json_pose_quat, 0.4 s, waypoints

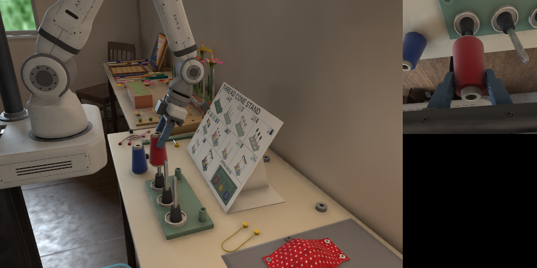R 321 -68 177, -44 -1 -90, 0 -100 1, 44. Base. Camera 156 -894 576, 31 86 -41, 94 -34 1
{"arm": {"position": [0.321, -0.068, 0.177], "rotation": [0.004, 0.974, -0.001, -0.228], "gripper": 0.044}, "base": [0.000, 0.000, 0.000]}

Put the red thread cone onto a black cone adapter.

{"arm": {"position": [0.320, -0.068, 0.112], "rotation": [0.004, 0.974, -0.002, -0.227], "gripper": 0.037}}
